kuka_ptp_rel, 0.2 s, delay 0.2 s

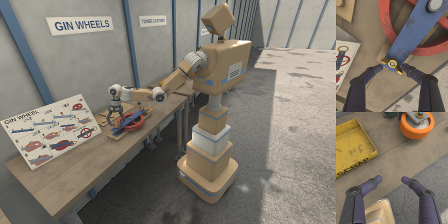R joints 20 28 -23 117 48 -104 89, 458 -369 138, 51 -18 -84, -34 -94 0, 43, tips 0 -31 146, 0 29 146. L joints 26 38 50 65 -18 -99 6, 292 735 84, 3 19 -98, -67 -72 -16, 42, tips 0 30 146, 0 -29 147. Torso joints 588. Base. Camera -591 1064 678, 64 -58 -51, -69 -72 -4

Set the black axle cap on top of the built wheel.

R: GRIP(43.6)
L: PTP_REL {A1 0.02, A2 0.13, A3 -0.46, A4 -0.19, A5 0.15, A6 0.10, A7 0.30}
L: GRIP(44.1)
L: SET_index({index_x 0.0, index_y 2.0, index_z 0.1})
